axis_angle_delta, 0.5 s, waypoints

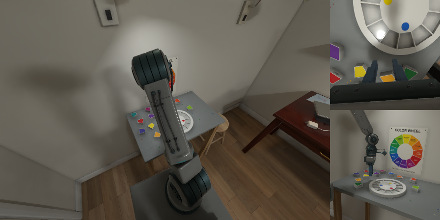R 477 -84 75, 0 0 -100, -86 -51 0, 34. Base. Camera -3 118 750, 63 -28 -72, -40 -92 0

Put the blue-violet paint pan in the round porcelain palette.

position: 0.7 3.7 -0.5; rotation: 0.00 0.00 1.00 11.1; gripper: 6.0
base: 0.0 0.0 0.0
